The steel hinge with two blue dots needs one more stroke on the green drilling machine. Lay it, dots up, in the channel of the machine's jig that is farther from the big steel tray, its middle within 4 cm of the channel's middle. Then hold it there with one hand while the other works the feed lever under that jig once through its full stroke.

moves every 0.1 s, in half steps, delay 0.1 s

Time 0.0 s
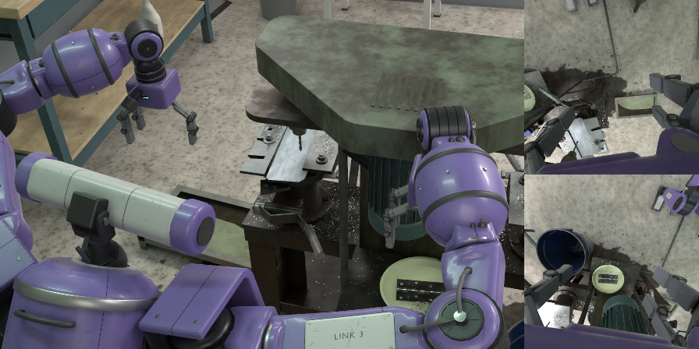C539 R558725470500600500405500532128e550685389 L427726563500600500405500532128e351679528

hold
R500506500e503512503 L500506500e501516504
R500516500e506534508 L500518500e502546515
R501530502e509558513 L501534502e505576522
R501544504e511574515 L501546504e506592526
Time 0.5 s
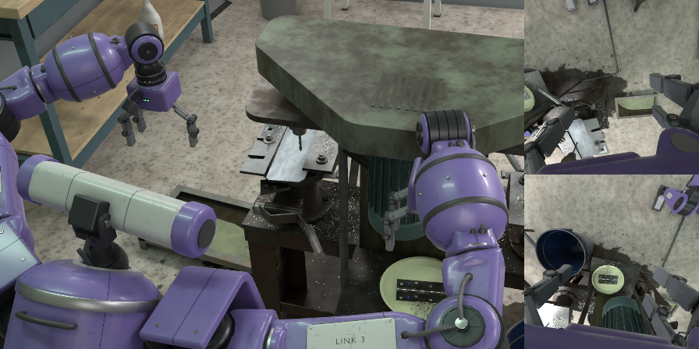C539 R558728470500600500405500532128e551689389 L427729563500600500405500532128e351683530

R501552502e513582514 L501554502e505596528
R500552500e510572511 L500552500e505586522
R500548500e508564510 L500548500e505576520
R500542498e508562510 L500542500498500501500e506570518
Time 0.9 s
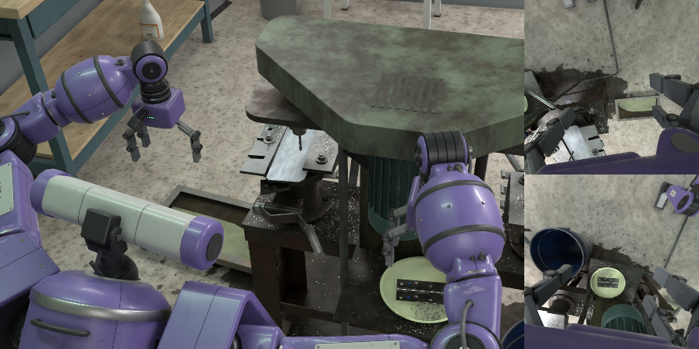C539 R558739471500600500405500532128e553705392 L427740563500600500405500532128e352703535

R500534500e506556510 L500536500e506560516
R500536500e506556510 L500536500500500500500e504560516
R499540498e508562510 L498538500e504564516
R500538500e506554508 L500536498e505560514
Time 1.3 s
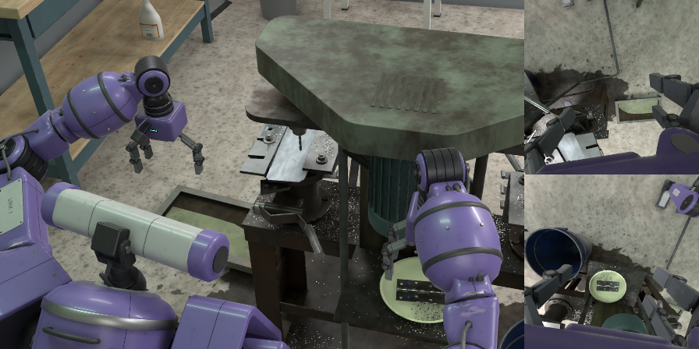C539 R558748470500600500405500532128e555718393 L427749563500600500405500532128e353718539

R500532500e503542505 L500532498e505550512
R499536498e501540502 L499536498e503550511
R499538498e502544500 L498538500e502546509
R500530498e503540503 L500530500e501536506
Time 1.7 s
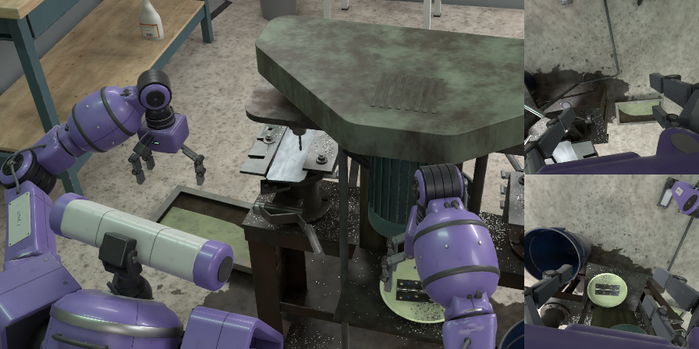C539 R558755470500600500405500532128e556729394 L427756563500600500405500531128e353730541

R500518498e501524502 L500516498e501522502
L500508498
hold
L500500500
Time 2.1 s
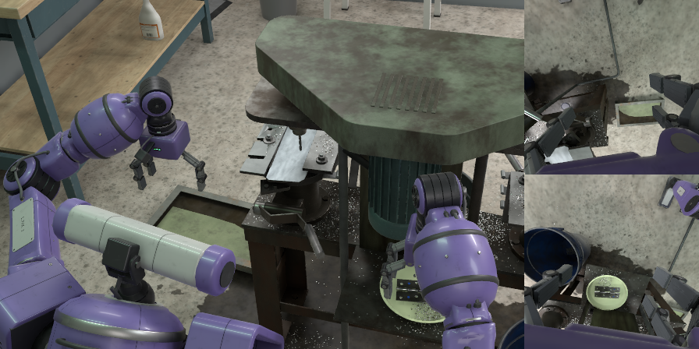C539 R558759470500600500405500532128e556735394 L427760563500600500405500531128e354735542

hold
hold
L508508492504504499500e494490499
L516516483507508498460e489484495
L530528470509514498460e493480496
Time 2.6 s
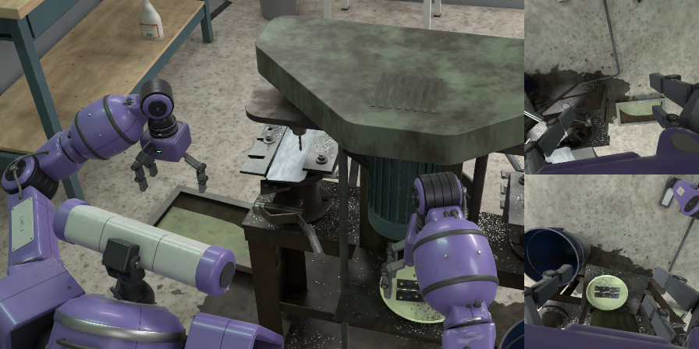C539 R558759470500600500405500532128e556735395 L428761561500600502406500533128e353734542

L543538459513522497460e499478498
L555550446516528496500e506488501
L560556439518530494500e517504506
L563558437518530492460
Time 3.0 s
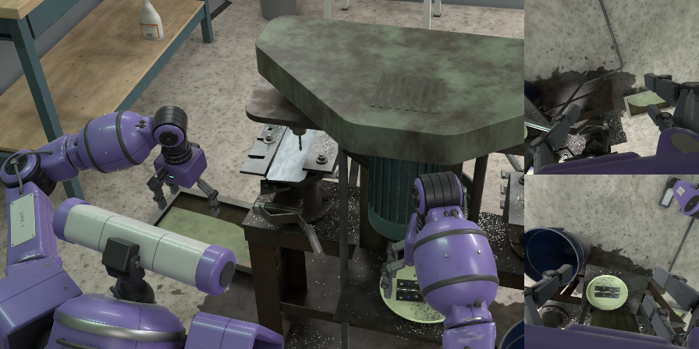C539 R558759470500600500405500532128e556734394 L438770552504599512413497549108e353730541

L565558438518530492460
L562554439518532494460
L562546441516532496461
L562532447515532498500
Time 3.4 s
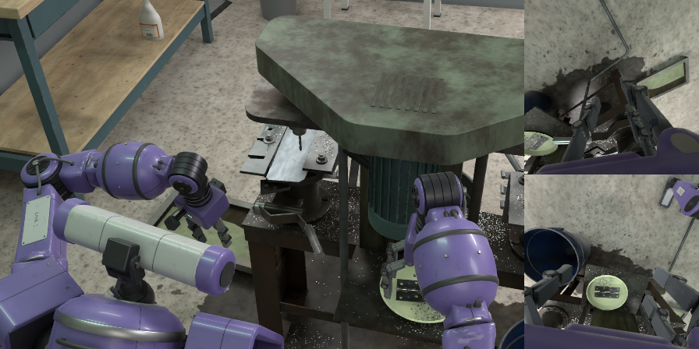C539 R558759470500600500405500532128e556735394 L452782538512596524427492568038e362735544

L561520451514534501500e568504507
L558510457512534503500
L557502461511534505500
L557500462511536507500
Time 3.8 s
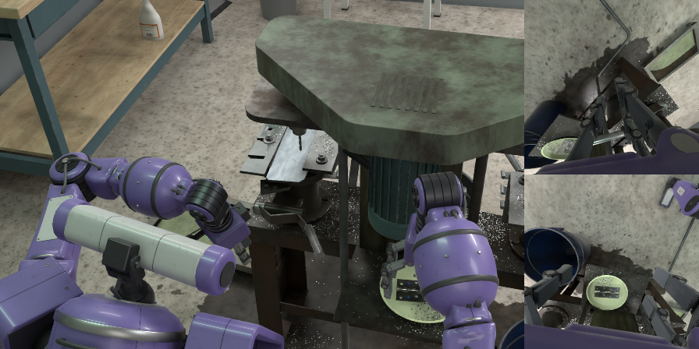C539 R558759470500600500405500532128e556734394 L465786528517594530446483583025e377737546

L559498461511536507500
L559498461511534505500
L559500463511534505500e564490489
L559500463511536505500e561484486
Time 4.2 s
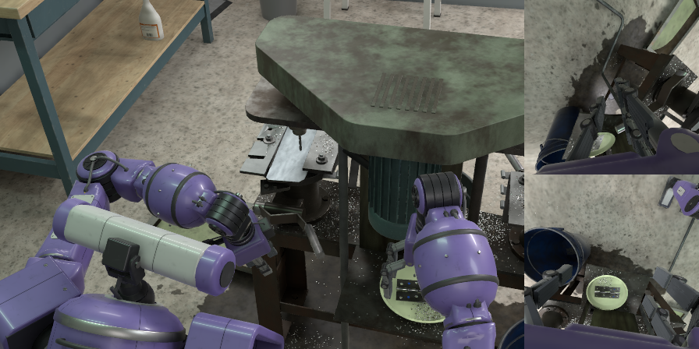C539 R558759470500600500405500532128e556734394 L478786520521592533471474592025e392737545

L557500461511536505500
L559498461511534505500
L558502465511534507500
L562506472511534505500
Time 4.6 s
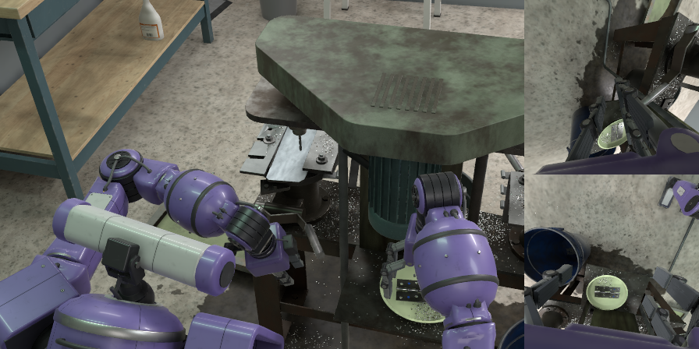C539 R558759470500600500405500532128e556734394 L489786512525590535494466594025e406734541

L564510481512534503500
L566516492514534503500
L568520500514536501500e534520486
L571522505512536501500e530522487
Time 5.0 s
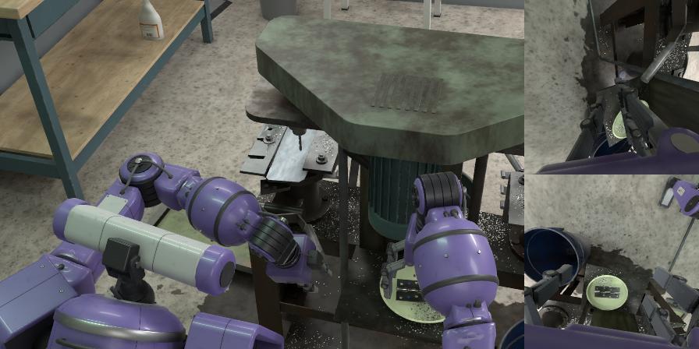C539 R558759470500600500405500532128e556735394 L504788508530588536519458588025e418734537

L570524507512534501500e528516486
L572524508512534501500e529508484
L572526508512536501500
L572524509514536501500
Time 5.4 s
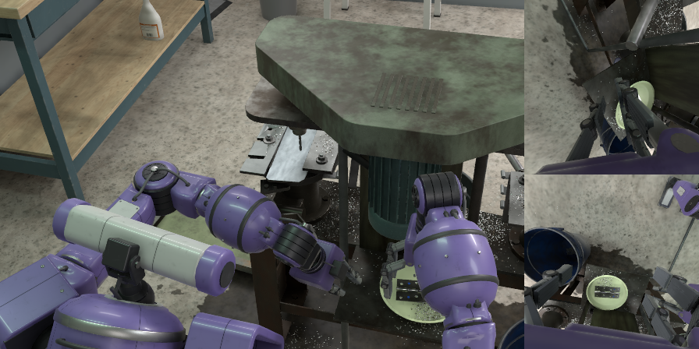C539 R558759470500600500405500532128e556735394 L521794510539585534545450574025e425738534

L570524507514534501500
L570524507512534501500
L570526509512534501500
L567526512510530500500
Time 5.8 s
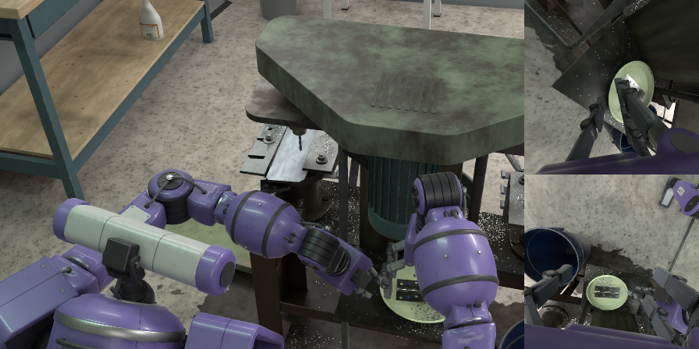C539 R558759470500600500405500532128e556734394 L537800511546583531564445554025e432740529

L563526513508524500500
L554524515504516499500e524512479
L541522516502508499500
L527516515
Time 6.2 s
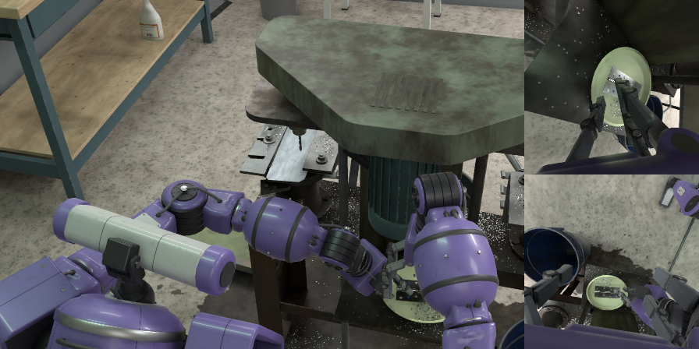C539 R558759470500600500405500532128e556735394 L550805514550582528572443540025e439744524

L516512510
L509506506
hold
hold
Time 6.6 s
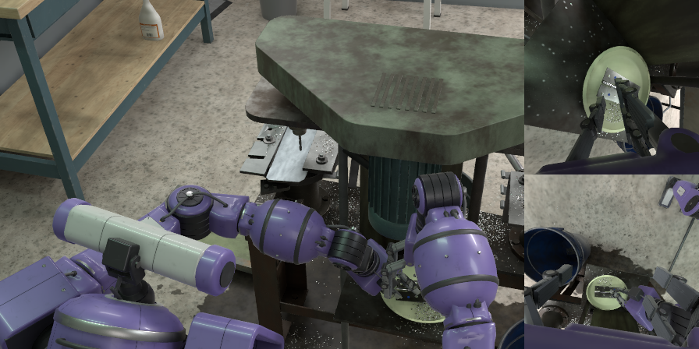C539 R558759470500600500405500532128e556735394 L553807516550582528572443540025e442746521

hold
L491502504
L482504508
L478512507
L477520501
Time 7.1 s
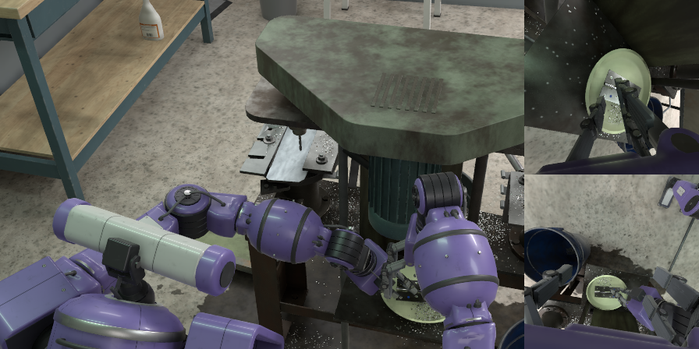C539 R558759470500600500405500532128e556735394 L551807517550582528571442540025e440746523

L470520497
L463514493
L455510491
L450506488
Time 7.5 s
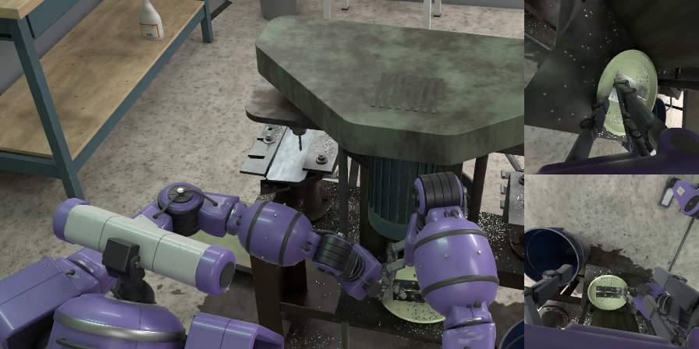C539 R558759470500600500405500532128e556735394 L545811516551581528571442540023e435747527

L448502487e465490524
L448502487
L448500487
L446502487
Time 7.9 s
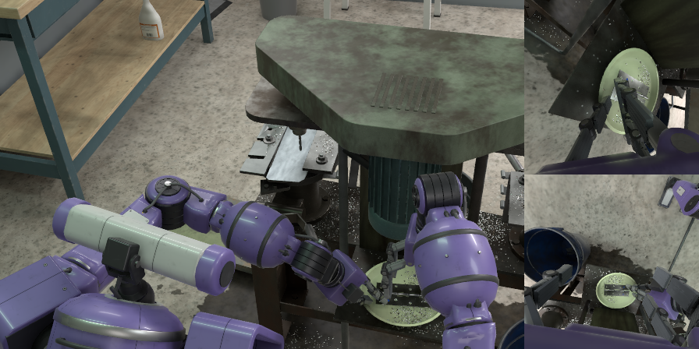C539 R558759470500600500405500532128e556734394 L534811513551581529571442540023e427746532

L448502487
L448502485
L448502487
L451502488e472494514
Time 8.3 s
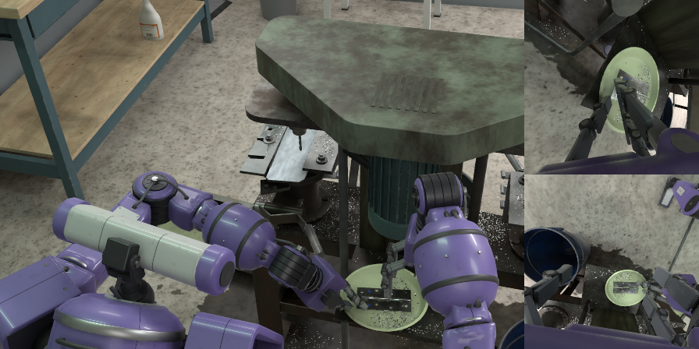C539 R558759470500600500405500532128e556734394 L522811510551581528571442540023e420746536

L461500490e479488511
L475494494e486490507
L496486499500498502500
L512478503498492501500
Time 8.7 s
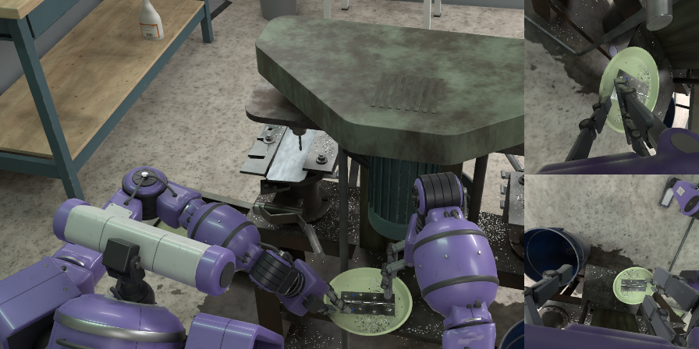C539 R558759470500600500405500532128e556735394 L513811508550582528571442540023e415745539

L517482506495482505500
L517492508492472506500
L515500506490468508500
L513502505490466508500
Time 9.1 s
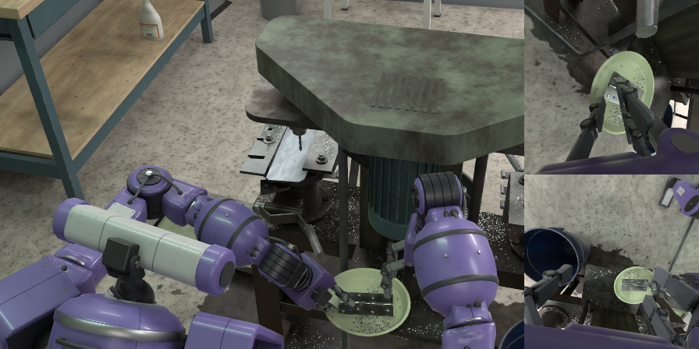C539 R558759470500600500405500532128e556734394 L516808509546584531568445548025e420743537

L513502505490464508500
L513502505490464506500
L513502505490464506500
L513504507490464508500e535500476
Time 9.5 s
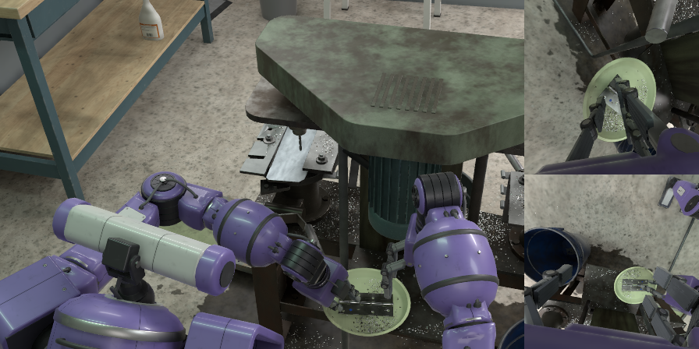C539 R558759470500600500405500532128e556734394 L519808510531589534554454571025e428745532

L513502505490464508500e535498474
L513502505490464508500e535502474
L513502505490466506500
L513502507490468508540
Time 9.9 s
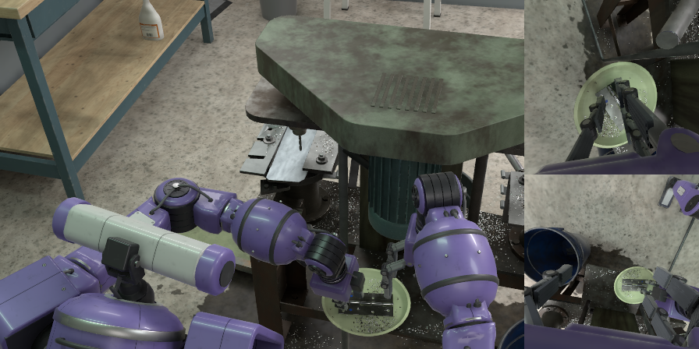C539 R558759470500600500405500532128e556734394 L521808511517593534537462585025e436745526

L511502505484476508540
L512504503476484506540
L511506505469492507540
L512506503466498506540
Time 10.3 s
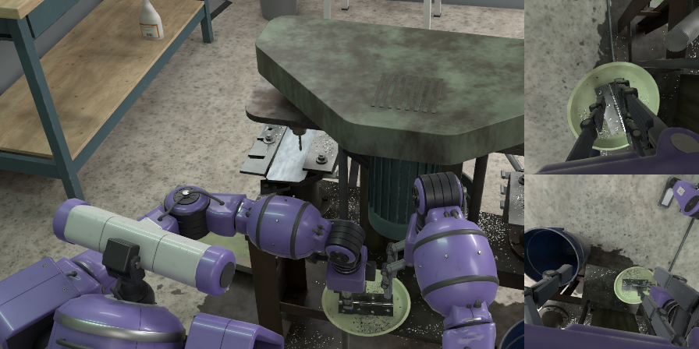C539 R558759470500600500405500532128e556735395 L524809513504597523518477596025e441747522

L510504502472500503540
L507502504481500502527
L504502501489500501500
hold
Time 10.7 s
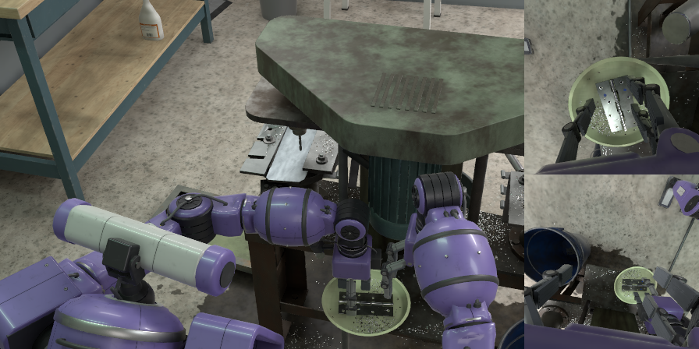C539 R558759470500600500405500532128e556735395 L526810513501600502518498598065e442750520

hold
hold
hold
L500500500
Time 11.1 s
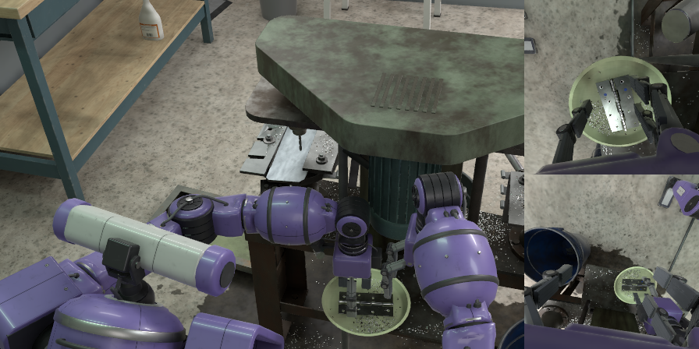C539 R558759470500600500405500532128e556735395 L527810513500600500518500598076e442751520

hold
hold
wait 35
L503502505
L504506507500496500500
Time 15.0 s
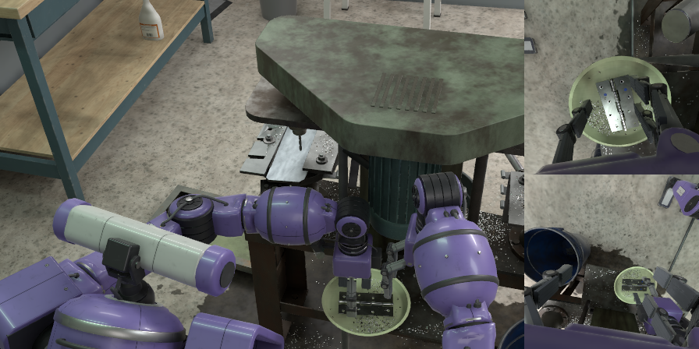C539 R558759470500600500405500532128e556735395 L527810513500600500518500598076e442751520

L506512510500494500500
L504518509500494500500
L502520507
L501520502
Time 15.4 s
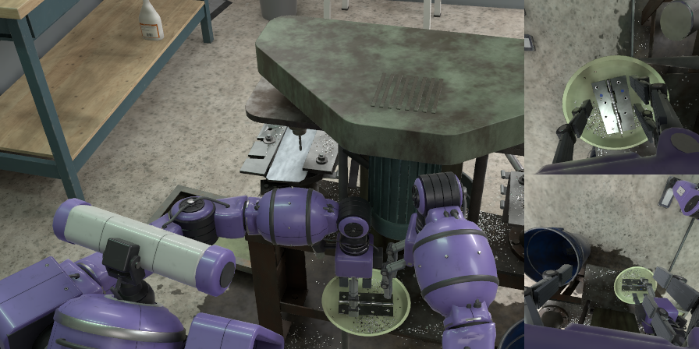C539 R558759470500600500405500532128e556735395 L527813515500600500514500599076e443752519

L500516500
L500510500
L500506500
hold
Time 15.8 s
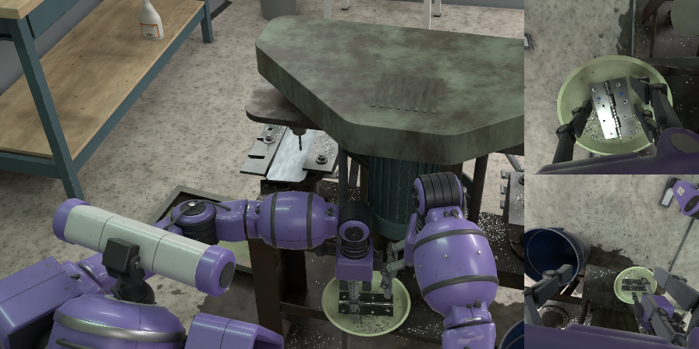C539 R558759470500600500405500532128e556735395 L528815516500600500514500599076e443754519

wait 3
L500506500500500500490
L500506500500500500490
L500506500500500500490
hold
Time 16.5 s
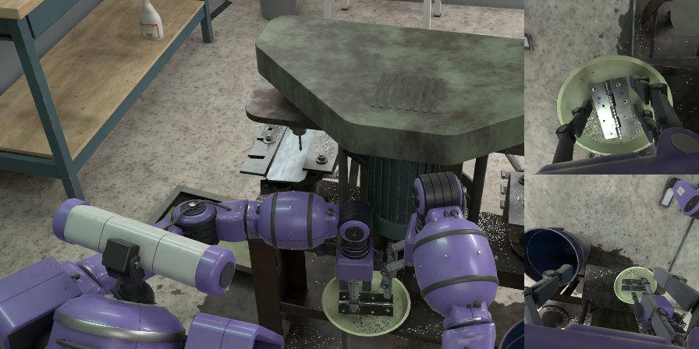C539 R558759470500600500405500532128e556735395 L528815516500600500514500599076e443754519

L500508500502500500490
L500510500502500500481
L500512500500500500500
hold
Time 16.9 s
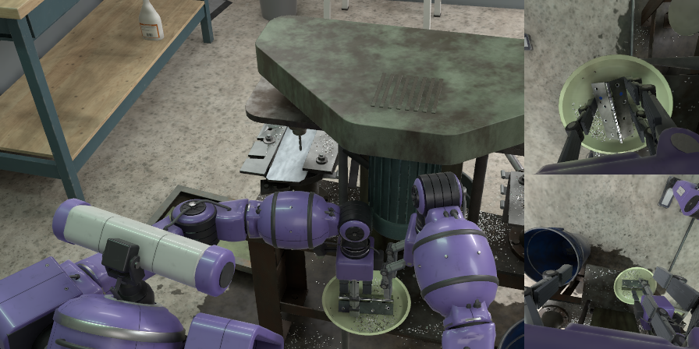C539 R557759470500600500405500532128e556735395 L528815516500600501514499599050e444753518

L498512501500500500497
hold
L500510502
L500502502
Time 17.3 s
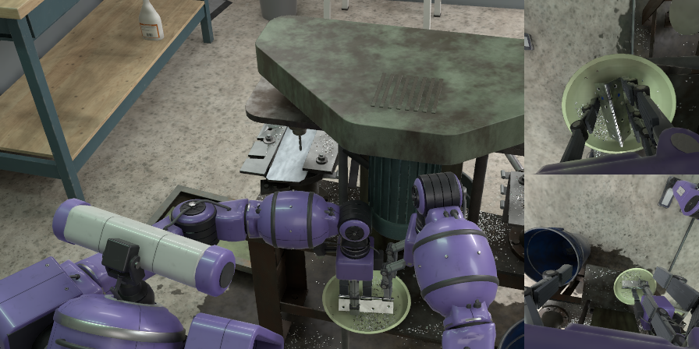C539 R557759470500600500405500532128e556735395 L528815515500600500514500599047e444753519

L500500502
hold
hold
L500500500500500500490
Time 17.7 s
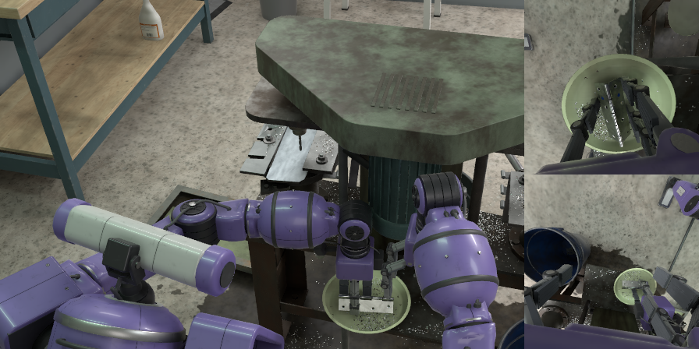C539 R558759470500600500405500532128e556735395 L528815516500600500514500599046e444753519

L500500500500500500490
L500500500500500500490
hold
L500500500500500500494
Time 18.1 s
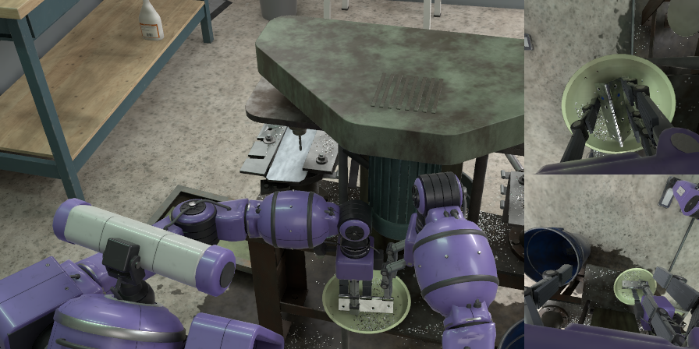C539 R558759470500600500405500532128e556735395 L528815516500600501514500599045e444753519

hold
hold
L500504502500500500496
hold
